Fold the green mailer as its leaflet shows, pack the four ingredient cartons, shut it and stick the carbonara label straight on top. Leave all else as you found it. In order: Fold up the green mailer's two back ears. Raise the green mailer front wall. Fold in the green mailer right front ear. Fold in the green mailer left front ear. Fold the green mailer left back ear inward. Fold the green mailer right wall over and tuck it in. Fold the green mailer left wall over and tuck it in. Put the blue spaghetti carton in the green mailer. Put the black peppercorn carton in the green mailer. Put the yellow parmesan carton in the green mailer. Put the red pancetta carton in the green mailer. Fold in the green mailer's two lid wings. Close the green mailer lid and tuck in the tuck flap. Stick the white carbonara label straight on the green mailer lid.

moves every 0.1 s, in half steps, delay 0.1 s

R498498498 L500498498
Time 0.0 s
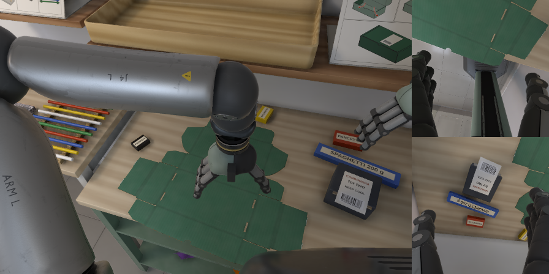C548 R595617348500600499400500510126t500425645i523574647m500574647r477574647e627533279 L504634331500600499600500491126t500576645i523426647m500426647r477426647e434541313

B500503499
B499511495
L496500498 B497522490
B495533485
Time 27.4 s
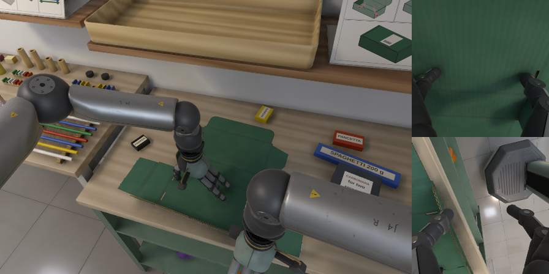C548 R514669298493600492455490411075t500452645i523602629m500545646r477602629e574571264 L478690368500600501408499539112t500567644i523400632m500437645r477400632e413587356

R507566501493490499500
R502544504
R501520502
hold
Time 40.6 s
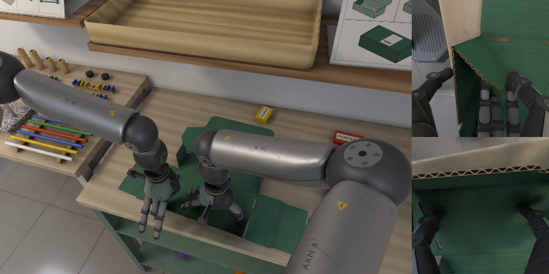C548 R497689342501600500408501539108t500437645i523602629m500562646r477602629e547581302 L460680351500600500538500592077t500549645i523397629m500454646r477397629e395573357

Rm500503502 L508480542
L500472515500500500500m500502500
Rt500503500 L496460495500492500500m500503500
L493450490499476498500m500504500
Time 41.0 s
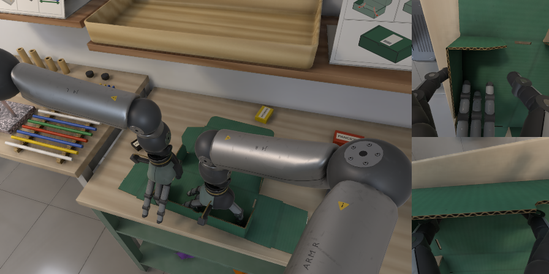C548 R497689342501600500408500539108t500437645i523602629m500562646r477602629e547581302 L460675356500600500538500593078t500548645i523397629m500452646r477397629e394571357

L496452500499462498500t500497500m500500501e480472494
L498462521499454498500t500496498m500499500
Rt500502501m500502502 L503476540501450497500m500498500
L506492552501446497500t500497498
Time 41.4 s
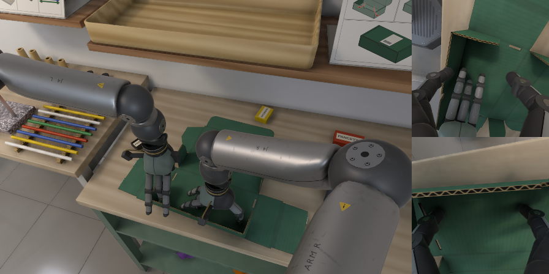C548 R497689342500600501408500539108t500437645i523602629m500563646r477602629e547581302 L460666358502600501509499600075t500545644i523397629m500453647r477397629e391566356

L507504554499448498500t500495494
Rm500502501 L510508555499448498500t500495494
L508508556501448497500t500495493
L508508556501448497500t500497494
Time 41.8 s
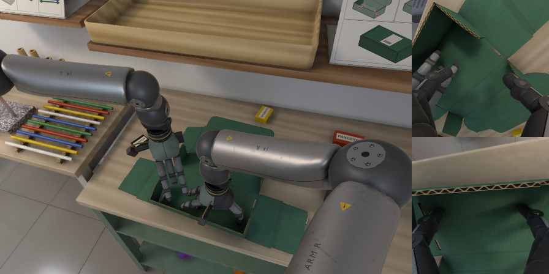C548 R497689342500600501408500539108t500436645i523602629m500562647r477602629e547581302 L462666370503600502469499595070t500540639i523397629m500452647r477397629e391569357

L508508556501448497500t500498496
L510508555501448497500t500499497
Rm500503501 L510508555501448497500t500499498
L507510554501448497500e520510500
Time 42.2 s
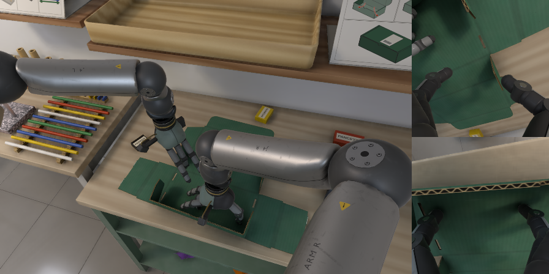C548 R497689342500600501408500539108t500436645i523602629m500562647r477602629e547581302 L464668382503600504435499576067t500537634i523397629m500452647r477397629e394574358

Rt500503501 L508516551501448497500e527502497
L507522549501448497500t500500503m500503500e530508498
L507536541501458497500t500499506i500503503m500511500r500503503
L506550528501476497500t500502502i500500501m500503500r500500501
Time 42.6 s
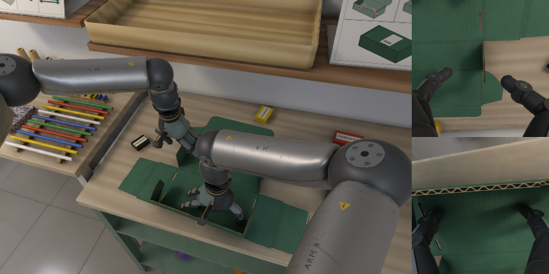C548 R497689342500600501408500539108t500436645i523602629m500562647r477602629e547581302 L466673393503600506410500543064t500537635i523397629m500455647r477397629e401577358

L504554518501490497500t500500498m500504496
L501544513m500502493
L501528506500500500500t500499496m500503493
L501512502m500504493
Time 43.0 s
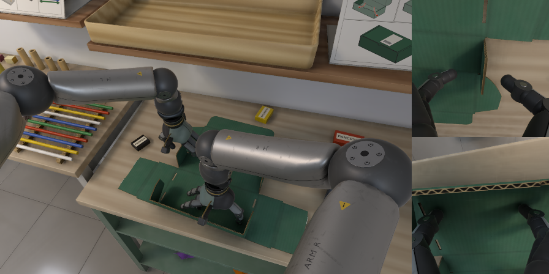C548 R497689342500600500408500539108t500436645i523602629m500562647r477602629e547581302 L466682396503600507408500538059t500537634i523399630m500461642r477399630e403583358

Lt500500499m500504493
Lt500503504m500505493
Lt500506507m500504494
Lm500505496
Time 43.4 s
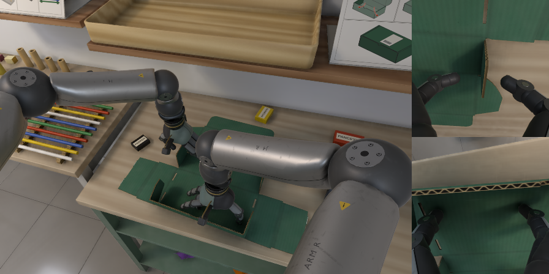C548 R497689342500600501408500539108t500436645i523602629m500562647r477602629e547581302 L466682395503600507408500538053t500537634i523399630m500466634r477399630e404584358

Lt500503504m500505498
hold
Lm500505500
Rm500503500 Lm500505499
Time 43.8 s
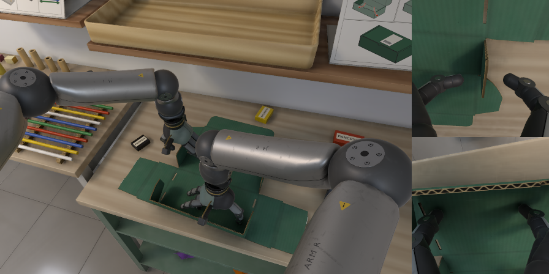C548 R497689342500600501408500539108t500436645i523602629m500562647r477602629e547581302 L467682395503600507408500539052t500541639i523399630m500472631r477399630e404584358

Lm500505500
Lm500505500
L499502503m500505500
L498504501m500505500
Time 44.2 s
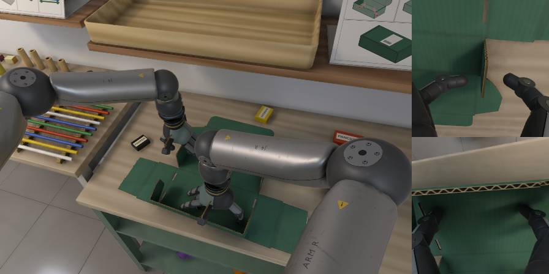C548 R497689342501600500408501539108t500436645i523602629m500562645r477602629e547581302 L466682396503600507408500539047t500541639i523399630m500477631r477399630e404584358

Rm500502502 L498504501m500505500
Lm500505500
Lm500505500
Lm500505500
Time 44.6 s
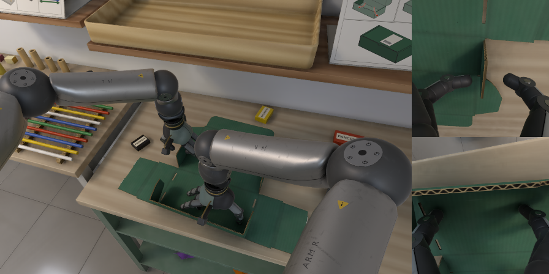C548 R497689342501600500408501539108t500436645i523602629m500562646r477602629e547581302 L466683396503600507408500539041t500541639i523399630m500482631r477399630e403584358

Rm500502502 Lm500505500
Lm500505500
Lm500505500
Rm500502502 Lm500505500
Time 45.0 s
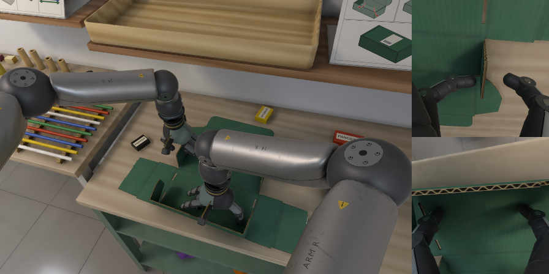C548 R497689342501600500408500539108t500436645i523602629m500562646r477602629e547581302 L466683396503600507408500539036t500541639i523399630m500488631r477399630e403584358

Rm500502503 Lm500505500
Lm500505500
Lt500496499m500502499
Lt500487492i500501501m500506496r500501501
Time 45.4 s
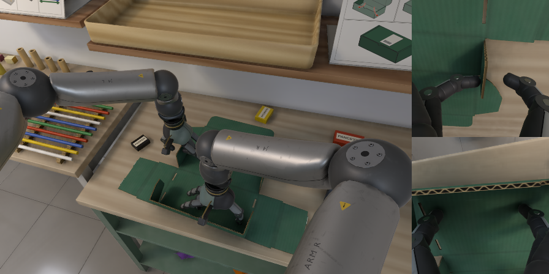C548 R497688342500600501408500539108t500437645i523602629m500562647r477602629e547581302 L466682395503600507408500539030t500541639i523399630m500494631r477399630e403584358

Rm500504501 Lt500492490i500499499m500502500r500499499
Rt500504501i500499501m500496501r500499501 Lt500492491
Rt500508501i500496503m500490501r500496503 Lt500497495i500498498m500500502r500498498
Rt500509502i500494505m500488502r500494505
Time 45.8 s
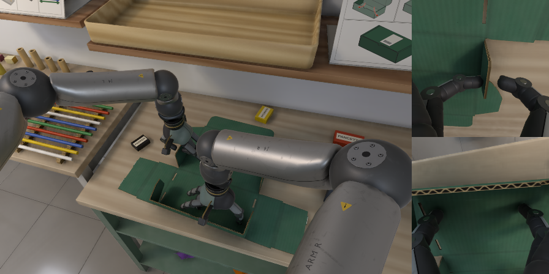C548 R497688342500600501408500539108t500436645i523602629m500562647r477602629e548581302 L466683396503600507408500539018t500531630i523399631m500496630r477399631e404584358

Rt500508502i500494505m500489502r500494505
Rt500506501i500494505m500492502r500494505 Lt500501499
Rt500505501i500494505m500494502r500494505 Lt500504502i500498498m500503498r500498498
Rt500504501i500494504m500496502r500494504 Lt500500501i500501500m500508495r500501500
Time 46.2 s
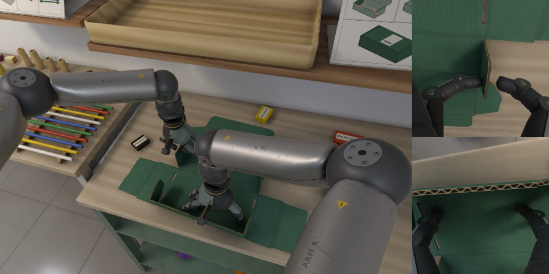C548 R497689342501600500408500539108t500435645i523595635m500561645r477595635e547581302 L466683396503600507408500539017t500530629i523400631m500496631r477400631e403584358

Rm500497502 Lt500503500i500498498m500499500r500498498
Rt500503501i500499500m500498503r500499500 Lt500499499
Ri500504498r500504498 Lm500496503
Ri500506496m500499503r500506496
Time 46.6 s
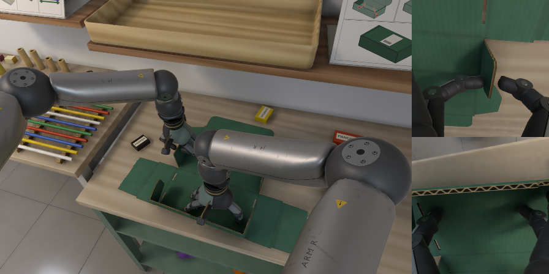C548 R497689342501600500408501539108t500435644i523591638m500561645r477591638e546581302 L466683396503600507408500539017t500532629i523401633m500497630r477401633e403584358

Ri500505496r500505496
Rt500502501i500504496m500499502r500504496
Ri500506495r500506495 Lt500503502m500502498
Lt500499502i500499499m500508495r500499499
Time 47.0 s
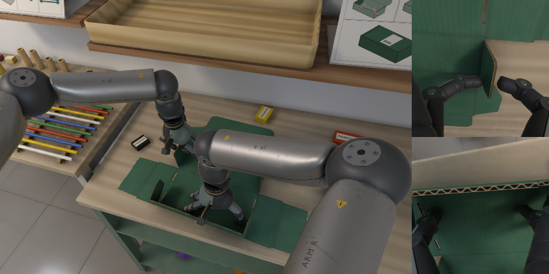C548 R497689342501600500408501539108t500435644i523594637m500561645r477594636e547581302 L466683396503600507408500539017t500531629i523401632m500496631r477401632e403584358

Rm500500502 Lt500495500i500503502m500512491r500503502
Lt500492498i500506505m500511492r500506505
Lt500504501i500499499m500494504r500499499
Ri500503497r500503497 Lt500503499i500492493r500492493
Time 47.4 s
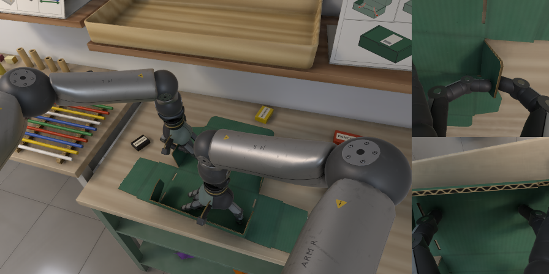C548 R497689342501600500408501539108t500435644i523598633m500561644r477598633e546581302 L466683396503600507408500539003t500528630i523406637m500507623r477406637e403584358

Lt500501499
Lt500501499
Lt500501499
hold
Lt500501500
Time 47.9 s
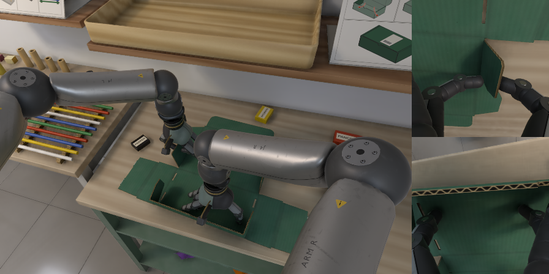C548 R497689342501600500408501539108t500435644i523598634m500561644r477598634e546581302 L466683396503600507408500539017t500531629i523401632m500496631r477401632e403584358

hold
Lt500502502m500501499
Lt500500502i500498499m500506496r500498499
Lt500496501i500502501m500511493r500502501
Lt500492499i500505504m500512492r500505504
Lt500493498i500506505r500506505
Lt500506501i500495496m500491506r500495496
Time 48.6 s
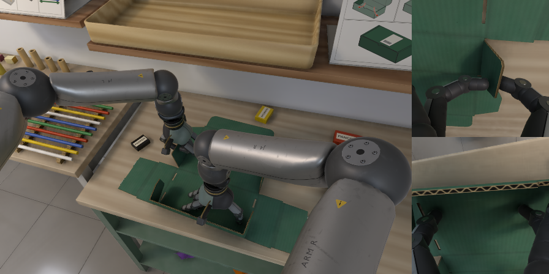C548 R497689342501600500408501539108t500435644i523597634m500561644r477598634e546581302 L466683396503600507408500539007t500530630i523402633m500505625r477402633e403584358

Lt500505499
Lt500490497i500495496m500495504r500495496
L505502498t500481493i500501501m500508493r500501501
L513502494t500476490i500506505m500518485r500506505
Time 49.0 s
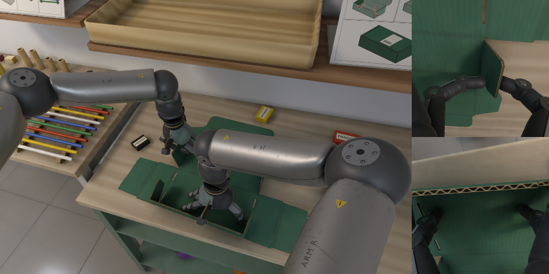C548 R497689342501600500408501539108t500435644i523597634m500561644r477598634e546581302 L466683396503600507408500539014t500530630i523399630m500499630r477399630e403584358

L517502494t500482492i500508506r500508506
L514500496t500487494i500507506m500518487r500507506
Lt500488495i500506505m500519487r500506505
Lt500487494i500507504m500519486r500507504
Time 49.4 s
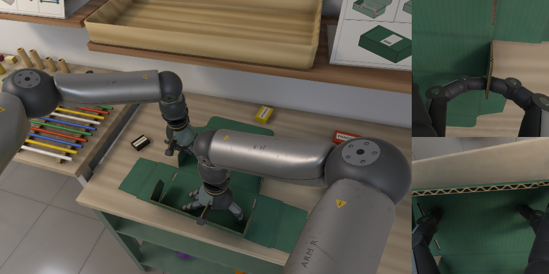C548 R497689342501600500408501539108t500435645i523597634m500561644r477598634e546581303 L469683394503600507408500539000t500518627i523406636m500502627r477406636e406584358

Lm500519484
Li500503502r500502502
L498502496
L490494483498496501500
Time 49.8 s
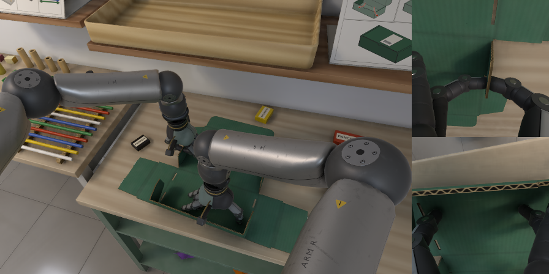C548 R497689342501600500408501539108t500435645i523597634m500561644r477598634e546581303 L469682394503600507408500539000t500518628i523415643m500503628r477415643e406584358

L482488466496492502500
L480494456496492500500r500502501
L478502451496492500500e465494505
L474512448498492501500
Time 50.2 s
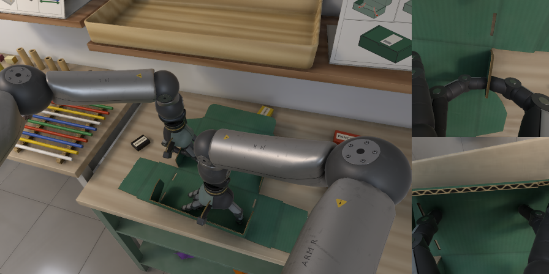C548 R497689342501600500408501539108t500435645i523597634m500561644r477598634e546581302 L467680389503600506406501535000t500518628i523414642m500503628r477412640e401583359

L473522446498492501500r500503502
L474530448496492502500
L477538453496490502500
L479544459496490502500
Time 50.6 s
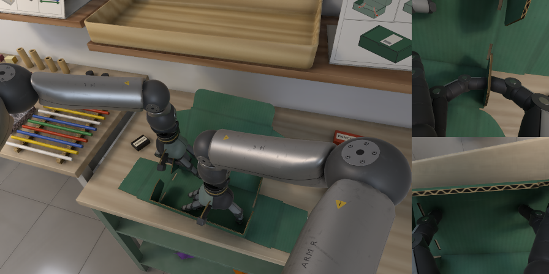C548 R497689342501600500408501539109t500435645i523597634m500561644r477598634e546581303 L463681379503600506405501530000t500518628i523414642m500502628r477415642e395582359

L481542469498492501500m500519485r500499499
L487530482
R504526494
R505508491 Lr500502501
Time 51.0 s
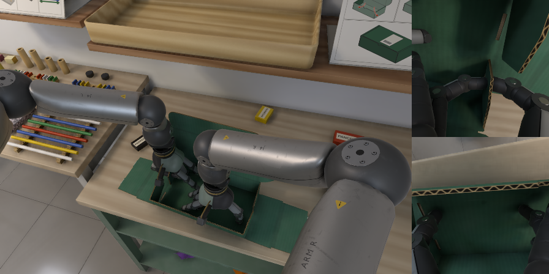C548 R497689342501600500408501539108t500435645i523597634m500562644r477598634e546581302 L461687373503600506403501525000t500518628i523414642m500502628r477415642e392586360

R505482487
R500448485 L495510498498498501500
R500420485t500508501m500491502
R509412487501500497500t500502500i500505495m500499500r500505495e511444475
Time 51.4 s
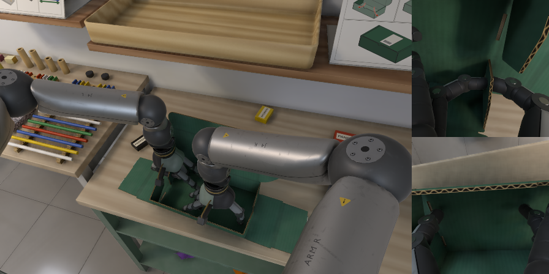C548 R497684340503600499408503539107t500437645i523597634m500562646r477598634e547578301 L461687373502600506403501525000t500518628i523414642m500502628r477417643e392586360

R526422488501500502500t500502500m500497500e523450463
R550446490500500504500t500503499m500496499e540470453
R575470490500500504500t500507500m500492500e552488446
R584486491502500504500t500510500m500489500e553498443
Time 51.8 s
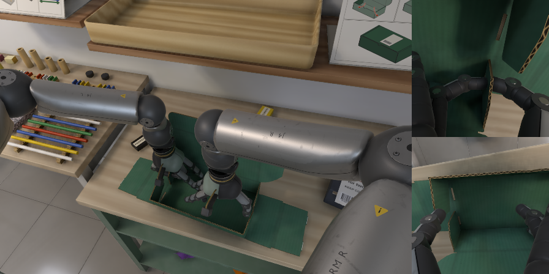C548 R503668338502600500408502539099t500440645i523598633m500557647r477598633e553568293 L461687373503600506403501525000t500518628i523414642m500502628r477417643e392586360

R585494490502500504500t500509500m500488499e551508444
R584496492502500504500t500507500m500488495e547508444
R586498492502500504500t500506499m500488490e544508443
R586498492502500505500t500506498m500489486e537510446
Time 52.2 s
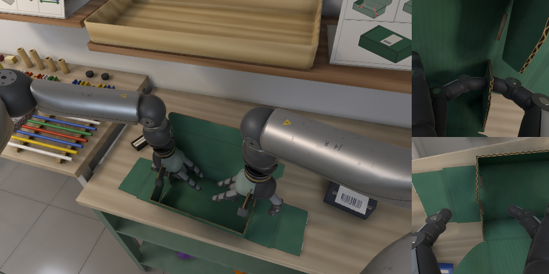C548 R522666336498600501408498539077t500449645i523598633m500544645r477598633e564568280 L461687373503600506403501525000t500518628i523414642m500502628r477417643e392586360

R582504491502500505500t500507495m500490488
R579520490502500504500t500508492m500497494
R570536490502500504500t500509489m500497497
R554556489502500504500t500510487m500499499
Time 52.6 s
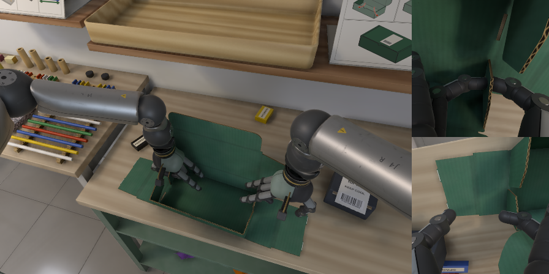C548 R540667334494600503408494539056t500457642i523598633m500531631r477598633e572571268 L461687373503600506403501525000t500518628i523414642m500502628r477417643e392586360

R543568487502500504500t500511493i500504496m500496498r500504496
R534576487502500504500t500509500i500502498m500486494r500502498e513536490
R530574489t500496503i500505496m500500501r500505496e509532496
R520556491503500501500t500497498m500503502
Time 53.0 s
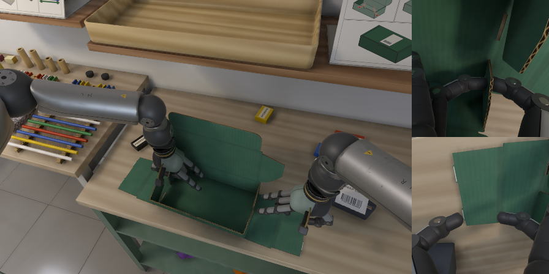C548 R551682331491600503408490539040t500469631i523597634m500527629r477598634e576579264 L461687373503600506403501525000t500518628i523414642m500502628r477417643e392586360

R513538494t500498497i500504497m500507503r500504497
R505518498i500504496r500504496
Ri500502498r500502498
R497498499t500501499
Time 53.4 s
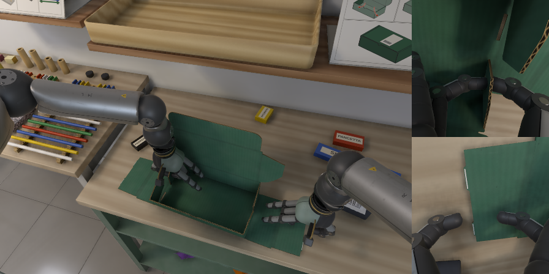C548 R555691330490599504408489538044t500467630i523601631m500529631r477601631e577584263 L461687373503600506403501525000t500518628i523414642m500502628r477417643e392586360

hold
hold
hold
R497498497
hold
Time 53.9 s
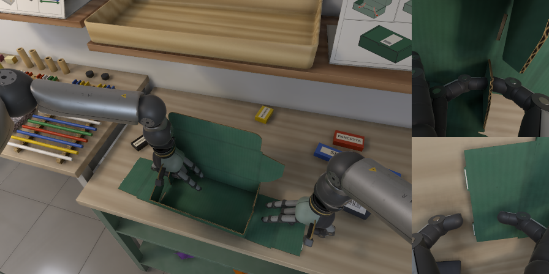C548 R555691330490599504408489538044t500468629i523602629m500530631r477602629e577584263 L461687373503600506403501525000t500518628i523414642m500502628r477417643e392586360

hold
R490508502 L493516499
R483518506 L493522499
R479516507
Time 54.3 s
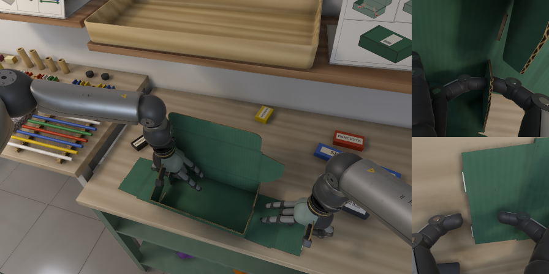C548 R553692330490599504408489538044t500468629i523602629m500530631r477602629e577584263 L461687373503600506403501525000t500518628i523414642m500502627r477417643e392586360

R474508510 Lt500486493m500518487r500502501
R472506511
R474506510t500500502
R477504508
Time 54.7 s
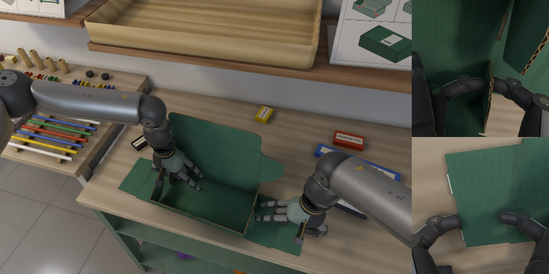C548 R550693331492600504408491539048t500463628i523602629m500530631r477602629e576585267 L461687373502600506403501525000t500518627i523414642m500502627r477419644e392586360

R481502506t500506502
R483496506t500509501
R483488506t500511501
R483480506t500513499
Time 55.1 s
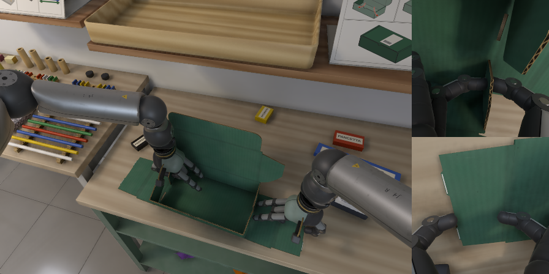C548 R549692332492600504408491539052t500460631i523602629m500530631r477602629e575584268 L461687373502600506403501525000t500518627i523414642m500502626r477419644e392586360

R479470507t500515497
R474460510501498502500t500517495
R470456511502498504500t500519494
R466468513505498511500t500520493
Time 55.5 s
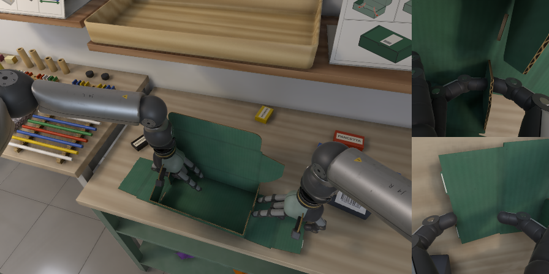C548 R548685332492600504408491539052t500459633i523602629m500530631r477600631e575582267 L461687373502600506403500525000t500518627i523414642m500502626r477419644e392586360

R465486514509498520500t500521492r500504496
R461496516512498525500t500522491r500506495
R457494517512496525500t500524491
R446470520510496522500t500527490
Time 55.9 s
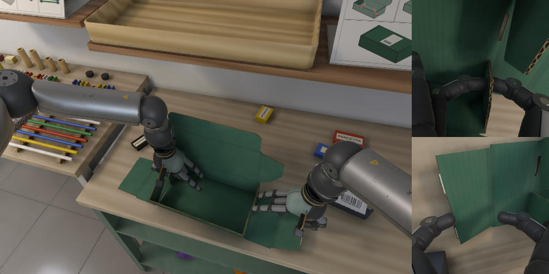C548 R546682333481598508410480539055t500456632i523602629m500530631r477598633e577582262 L461687373502600506403500525000t500519627i523414642m500502626r477419644e392586360

R435444525508498518500t500530491r500503497
R424438530506498519500r500501499
R431436527506500517500t500505500e495484504
R428438526508500518500t500491505e494486507
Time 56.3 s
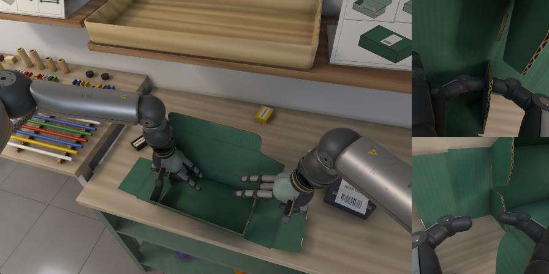C548 R531668339469594513413466536029t500483623i523602629m500530631r477603628e577580262 L460688373503600506403501525000t500518626i523414642m500501626r477419644e392586360

R421448529508500518500t500486506r500499501e495494513
R414466532507498521500e493506523
R415482534508498523500e492514526
R425504529510500522500e496526520
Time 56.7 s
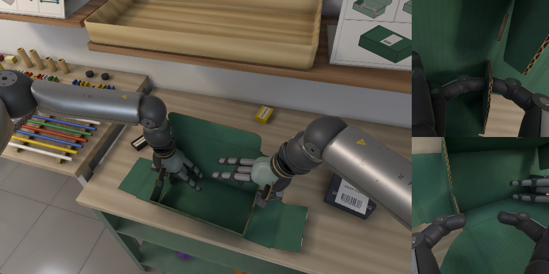C548 R515660345457589518418454534041t500471629i523602629m500530631r477603629e576579265 L461688373502600506403501525000t500518626i523414642m500501626r477419644e392586360

R445516523509500520500t500498500e502530510
R483500506
R522478490500500500500
R555472477497500488500
